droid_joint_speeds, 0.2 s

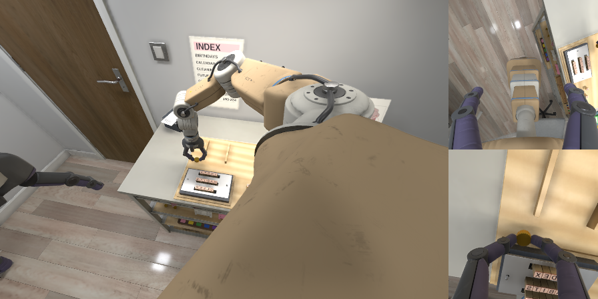R joints 79 43 -117 72 -54 2 -88, 405 -410 65, 1 0 -100, -86 -50 0, 19, tips 0 -17 146, 0 18 147. L joints 132 -12 -108 80 -70 44 -87, 347 -2 409, 0 0 -100, 0 -100 0, 126, tips 0 75 146, 0 -74 147. Torso joints 652. Base. Head -60 50. Camera 55 -70 697, 32 -56 -77, -87 -50 0

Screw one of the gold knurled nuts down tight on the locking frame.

[0.36, -0.17, -0.48, 0.55, 0.15, -0.04, -1.21, 0.96, 0.000, 0.000, 0.000, 0.000, 0.000, 0.000, -0.02, 0.00, -0.01, 0.01, 0.01, -0.02, 0.01, 0.00, 0.000, 0.000, 0.000, 0.000, 0.000, 0.000, 0.008, 0.000, 0.000, 0.00, 0.00, 0.00]
